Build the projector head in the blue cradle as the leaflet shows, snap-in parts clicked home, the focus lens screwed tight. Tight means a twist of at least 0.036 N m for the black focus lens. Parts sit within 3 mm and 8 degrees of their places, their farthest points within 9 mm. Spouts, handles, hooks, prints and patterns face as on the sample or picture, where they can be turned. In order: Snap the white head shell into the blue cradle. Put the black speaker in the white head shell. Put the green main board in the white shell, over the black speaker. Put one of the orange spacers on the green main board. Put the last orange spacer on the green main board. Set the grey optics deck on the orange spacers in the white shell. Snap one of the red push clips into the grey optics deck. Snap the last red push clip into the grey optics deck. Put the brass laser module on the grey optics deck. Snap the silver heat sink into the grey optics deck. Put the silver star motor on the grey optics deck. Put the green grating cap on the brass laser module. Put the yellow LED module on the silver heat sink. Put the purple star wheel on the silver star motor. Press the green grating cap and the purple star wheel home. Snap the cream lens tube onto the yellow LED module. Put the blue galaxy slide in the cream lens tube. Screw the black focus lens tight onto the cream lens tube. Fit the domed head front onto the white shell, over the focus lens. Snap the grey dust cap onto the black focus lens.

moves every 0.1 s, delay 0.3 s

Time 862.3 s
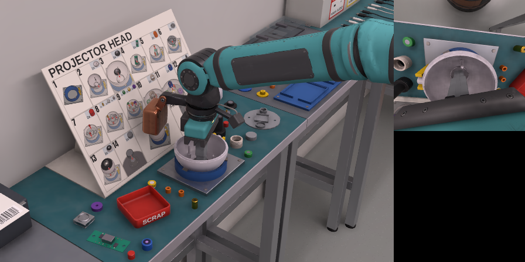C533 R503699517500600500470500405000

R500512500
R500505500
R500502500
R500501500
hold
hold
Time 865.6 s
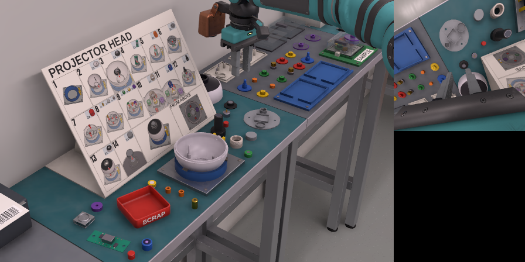C533 R527679587500600500427500432030

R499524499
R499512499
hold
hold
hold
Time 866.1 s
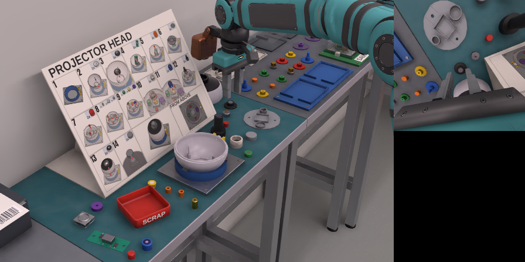C533 R524694588500600500427500432030

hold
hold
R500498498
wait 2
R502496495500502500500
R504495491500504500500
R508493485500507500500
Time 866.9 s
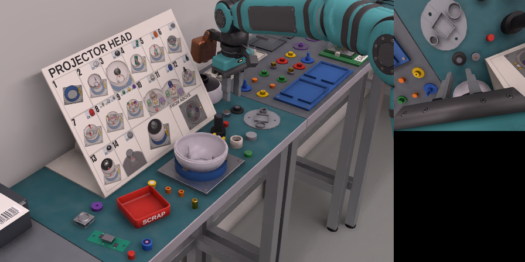C533 R524696588500600500427500432030

R510494482500509500500
R509499484500509500500
R506503489500507500500
R503505495
hold
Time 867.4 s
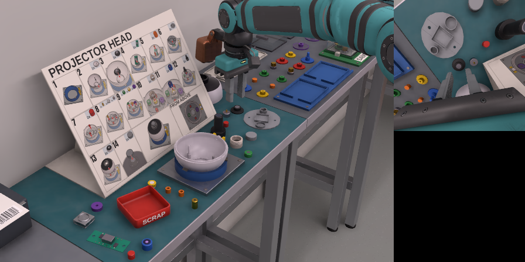C533 R527694583500600500421500438030

hold
hold
R500503499
R500509500
R500513500
R500512499
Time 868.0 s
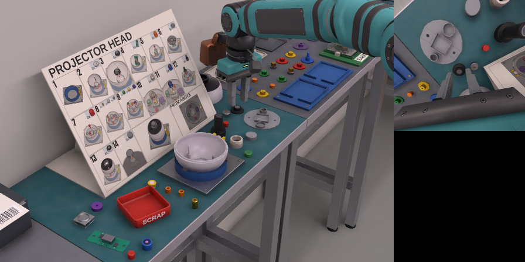C533 R528696582500600500418500442030

R500508499
hold
hold
hold
R500499498501500500470
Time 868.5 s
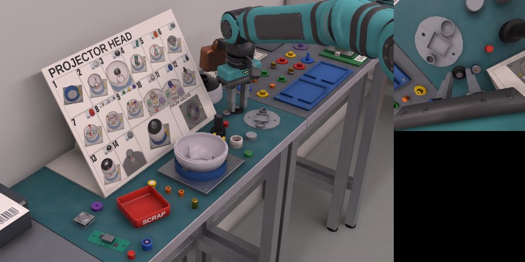C533 R528701582500600500419500442030

hold
hold
R500498499
R500495499
R500490499
R502482498
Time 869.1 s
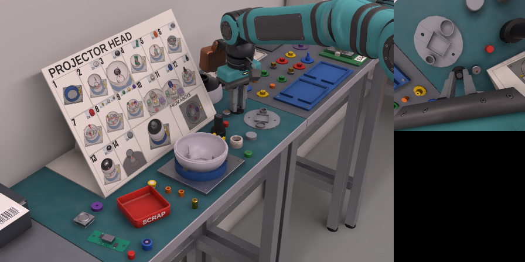C533 R528701582500600500419500442018

R505473495
R512470491
R519473485
R522482478
R518490471499499500500
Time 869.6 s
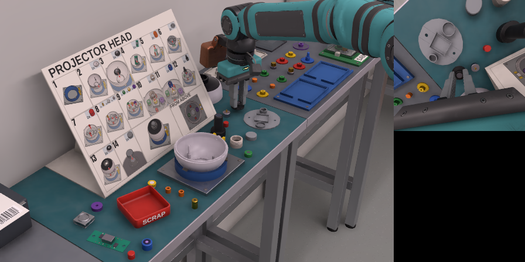C533 R528695581500600500419500442018

R507493463
R495492455500499500500
R483491449500499500500
R475489445
R469489445500499500500
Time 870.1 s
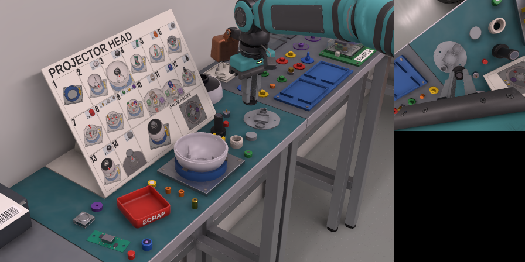C533 R535689572500600500419500441018

R467489445
R467489445500499500500
R467489446499499501500
R467489446499498501500
R466490446
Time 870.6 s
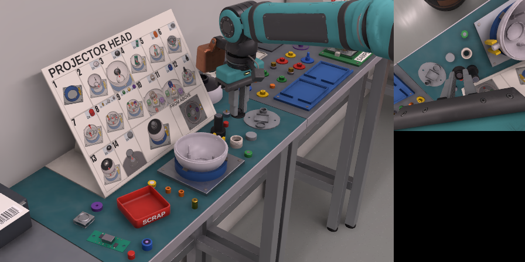C533 R524685549500600501420501440018

R468494449
R472499454
R479505465
R486509477
R493509488
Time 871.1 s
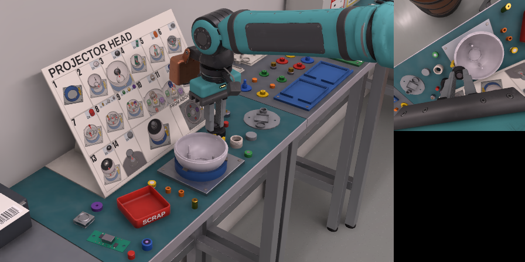C533 R509681526500600500421500439018

hold
hold
hold
hold
hold
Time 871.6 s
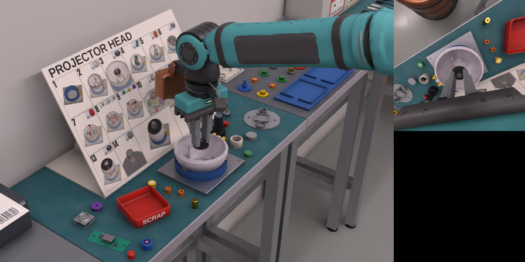C533 R503685517500600500421500439018

hold
R501499501
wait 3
R501504499
R501509499
R501519499
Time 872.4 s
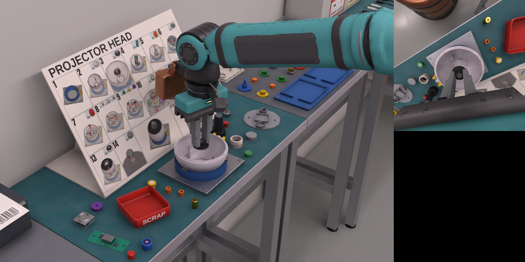C533 R503685517500600500421500439018

R501525500
R501526500
R501522500
R501514500
R501510499
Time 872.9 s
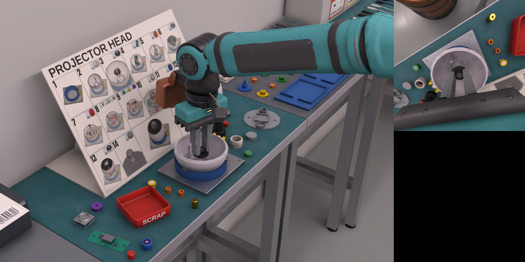C533 R503693517500600500421500439018

hold
hold
hold
R501499500500500500510
R501499500500500500506
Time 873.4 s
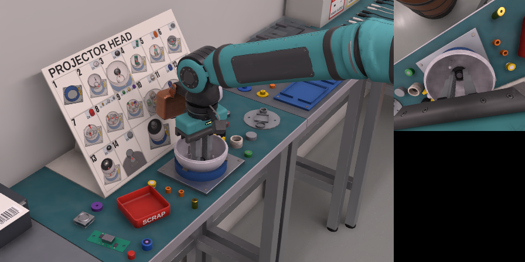C533 R503698517500600500421500439018

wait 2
R500498499
R500493499
R500486499
R498475496500499500500
R495468492500497500503
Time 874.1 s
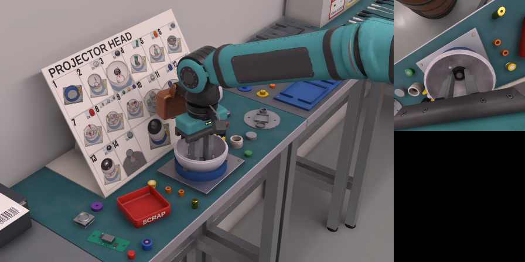C533 R503698517500600500421500439024

R490466484500495500500
R485471477500494500500
R478480469500492500500
R472488461500491500500
R467497454500489500500
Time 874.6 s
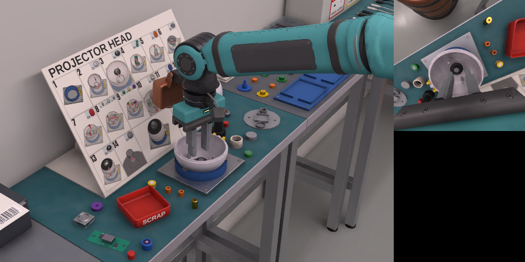C533 R501688515500600500423500437027

R464503449500488500500
R462507446500487501500
R461509445500486501500
R460509444499486501500
R460510445499486500500
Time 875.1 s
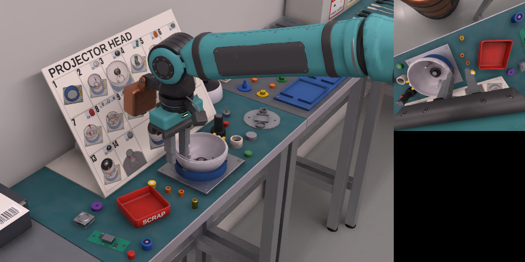C533 R487684496501600501434501425027

R460511445499487500500
R462512446500487500500
R465515450500489501500
R470517457499492501500
R479518471499495501500
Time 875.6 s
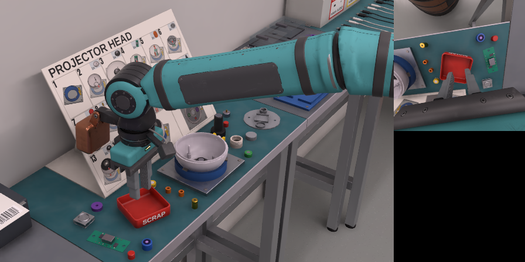C533 R470688474501600501449501414027

R489516483
R496510493
hold
hold
hold
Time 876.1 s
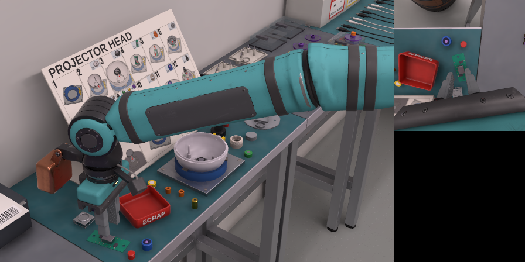C533 R458695458500600501460501408027

R501504501
R501509501
R501512501
R501511501
R501507500
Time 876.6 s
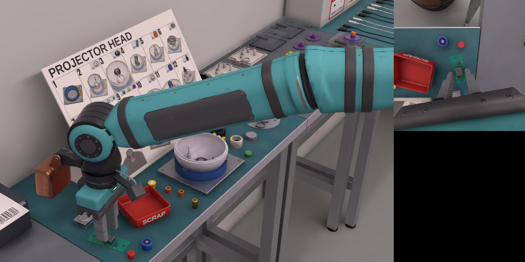C533 R458698457500600500460500408027

hold
hold
hold
R501499500500500500473
hold
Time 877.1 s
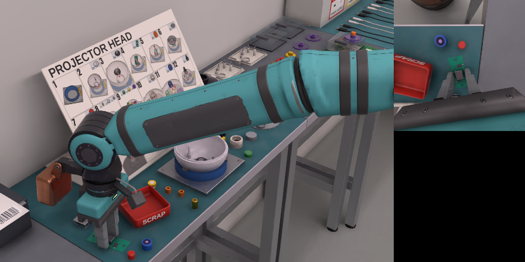C533 R457702457500600500460500408027

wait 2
R501496501
R502491501
R504483503
R507476507
R512473515500501500500
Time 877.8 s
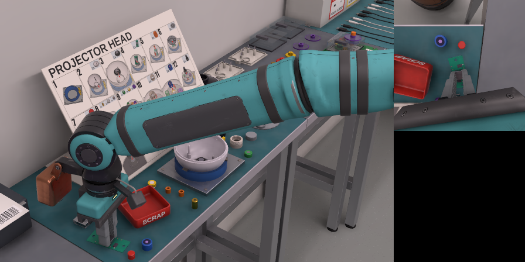C533 R457702457500600500460500408015

R518473524500503500500
R526476534500504500500
R532478542500505500500
R536483547500506500500
R537486550500506500500
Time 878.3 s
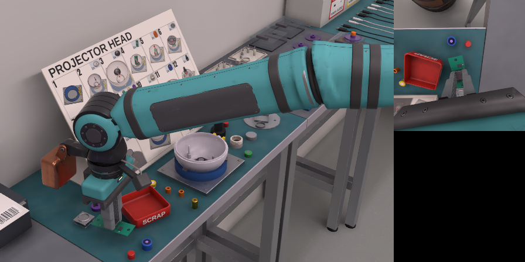C533 R461693462500600500459500409015

R538488551501506500500
R539489551501506500500
R540489551501506500500
R539490551501506499500
R539490551501506499500
